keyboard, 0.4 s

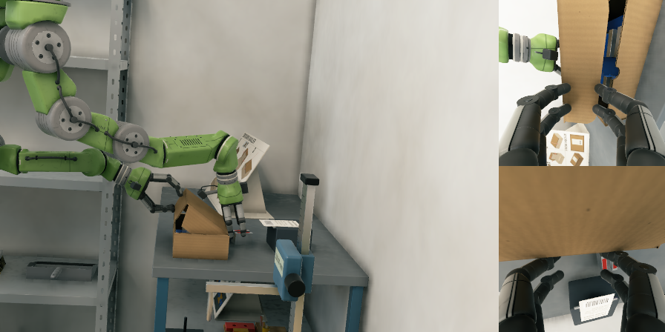R -3 472 1851, 21 95 22, -17 -18 97, 60, tips 19 -38 147, 18 38 147, -18 38 147, -18 -38 147. L -186 408 1870, 91 39 12, -38 92 -5, 34, tips 18 26 147, 18 -24 146, -18 -24 147, -18 25 146. Base. Camera 537, 1 15 99, 100 -8 0

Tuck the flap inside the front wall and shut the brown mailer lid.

R> x1 L> d16 r8 w2 k1 j6 z29 thumb 0 8 0 index 0 -7 0 middle 0 -7 0 ring 0 14 -1
